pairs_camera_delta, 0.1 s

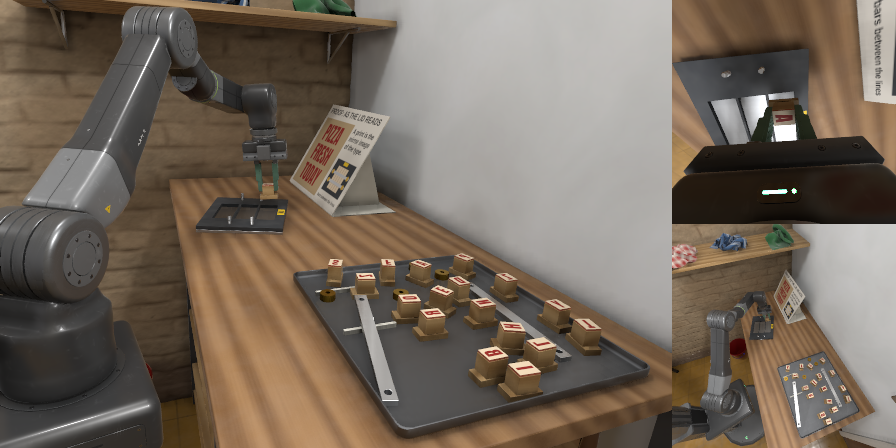R -180 -101 1243, 4 95 31, 100 -5 3, 29. Base. Camera 365, 5 -95 -31

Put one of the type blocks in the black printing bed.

position x=+0 y=+6 z=+1 rotation rx=+0.2 ry=-0.2 rz=-0.1 grip=-28
